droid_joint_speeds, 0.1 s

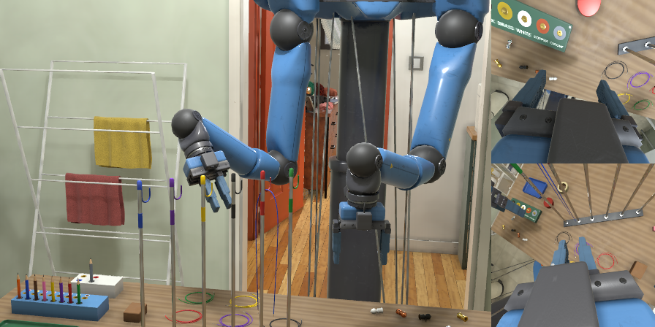R joints 53 -1 124 48 -114 -54, 393 -380 1084, 54 41 -74, 46 -88 -14, 22. L joints -37 20 88 0 -108 37, 456 -68 981, 0 0 -100, 0 -100 0, 94. Torso joints 805. Camera 1963 -284 1529, -98 -3 -22, -3 100 1

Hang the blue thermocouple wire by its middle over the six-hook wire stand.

[-0.02, 0.17, -0.21, 0.69, 0.12, -0.08, 0.77, 0.00, 0.00, 0.00, 0.00, 0.00, 0.00, 0.00, 0.000]
